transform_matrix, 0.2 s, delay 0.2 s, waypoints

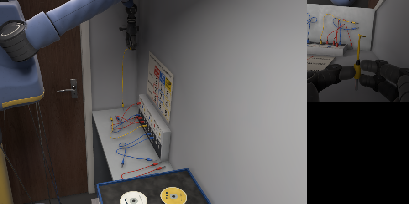R 811 171 510, 4 0 -100, 17 98 0, 6, tips 0 -16 159, 15 13 160, -15 13 160. Base. Camera -64 -1661 1144, 45 77 -45, 88 -48 6
matrix: -0.984 0.173 0.042 0.811 0.173 0.985 -0.004 0.171 -0.042 0.003 -0.999 0.510; gripper: 0.006; thumb: 0.000 -0.016 0.159; index: 0.015 0.013 0.160; middle: -0.015 0.013 0.160
base: 0.000 0.000 0.000

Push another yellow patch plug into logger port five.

matrix: -0.983 0.179 0.041 0.811 0.179 0.984 -0.006 0.171 -0.041 0.001 -0.999 0.509; gripper: 0.000; thumb: 0.000 -0.009 0.155; index: 0.015 0.005 0.155; middle: -0.015 0.007 0.157
